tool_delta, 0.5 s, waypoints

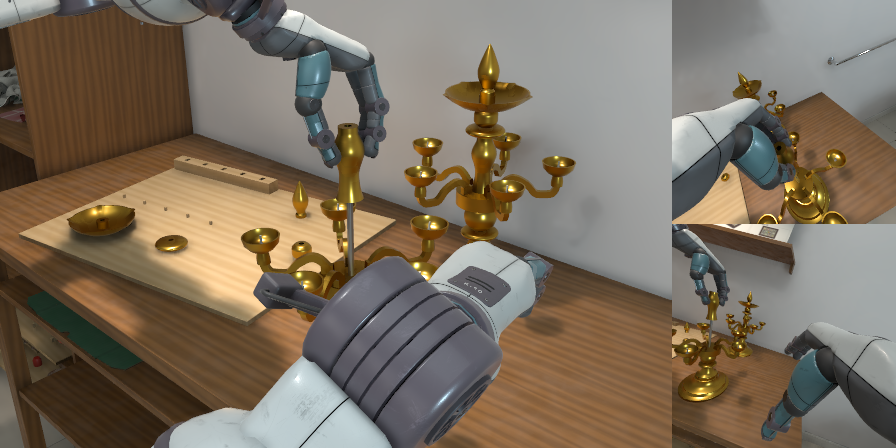R 95 386 566, 3 86 52, 65 -41 64, 119, tips 21 -14 152, 30 130 154, 6 130 155. L 6 317 894, 16 96 -22, -76 -2 -65, 28, tips 22 -32 153, 34 -81 155, 9 -80 153. Base. Camera 664, -1 42 91, 100 3 0

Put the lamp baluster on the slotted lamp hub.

R500500500500500500500t500500500i500500500m500500500 L477498577497516500485t501478494i498511497m500508497 B500500500
